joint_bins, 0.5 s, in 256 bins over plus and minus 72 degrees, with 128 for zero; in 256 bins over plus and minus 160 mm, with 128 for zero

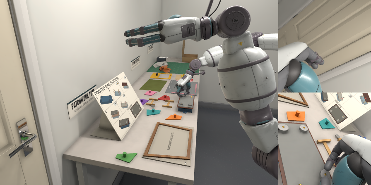R joints 103 65 -104 83 112 -36 -38, 752 -442 49, -1 -1 -100, 75 67 -1, 8, tips 25 38 133, 27 75 135, 9 56 79. L joints 69 24 2 114 11 -81 107, 838 367 588, 89 -45 -9, -43 -88 19, 119, tips 21 14 152, 30 -130 154, 6 -130 154. Torso joints 484. Base. Camera 672 1017 636, 26 -89 -36, -96 -28 -1

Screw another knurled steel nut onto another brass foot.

140 130 112 143 66 138 224 0 128 128 128 128 128 128 128 128 128 128 128 128 128 128 128 128 255 128 128 128 128 128 128 128 128 128 128 128 128 128
